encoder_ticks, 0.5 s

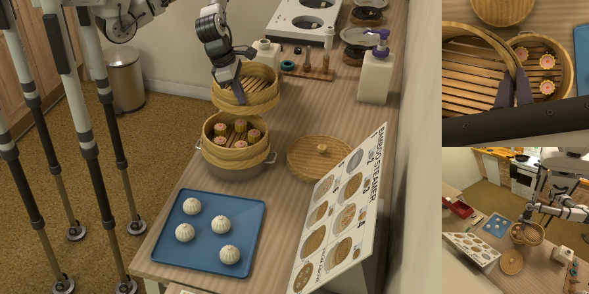R joints -28 107 85 128 95 83 -92, 609 -248 219, 37 -8 -93, -20 -98 1, 6. Torso joints 668. Base. Camera 537 -1369 972, 0 77 -64, 100 -3 -3
1733,3267,3011,3510,3133,2997,1002,6,668,0,0,2048

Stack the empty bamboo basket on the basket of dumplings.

1865,3282,3065,3420,3130,3048,821,1,669,0,0,2048
